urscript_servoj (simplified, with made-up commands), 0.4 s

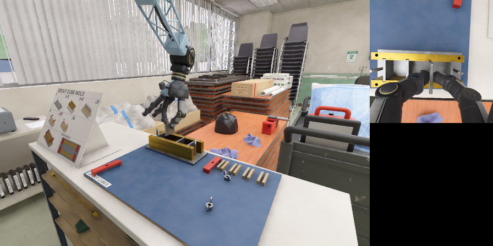R joints -4 55 19 72 -12 74 -77, 776 208 994, -31 -2 -95, -17 98 4, 1, tips 0 -14 176, 30 126 156, 0 10 178, -30 126 155. Torso joints 580. Camera 338 -356 1220, 65 70 -31, 73 -68 -2
servoj([-0.0737, 0.9534, 0.3358, 1.2493, -0.2015, 1.2847, -1.3435])
rq_move(254)
set_thumb([0.000, -0.014, 0.176])
set_index([0.030, 0.126, 0.156])
set_middle([0.000, 0.010, 0.178])
set_ring([-0.030, 0.126, 0.155])
set_torso([0.580])

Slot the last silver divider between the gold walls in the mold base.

servoj([-0.0721, 0.9532, 0.3356, 1.2616, -0.2038, 1.2731, -1.3456])
set_thumb([0.000, -0.004, 0.172])
set_index([0.030, 0.127, 0.155])
set_middle([0.000, -0.002, 0.172])
